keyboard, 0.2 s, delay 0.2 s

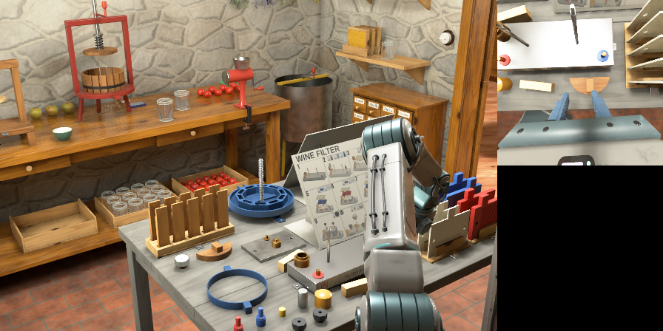R 395 774 1356, -19 95 25, 81 0 58, 42. Base. Camera 882, -1 37 93, 100 2 0

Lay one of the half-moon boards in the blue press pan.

> d1 f1 w1
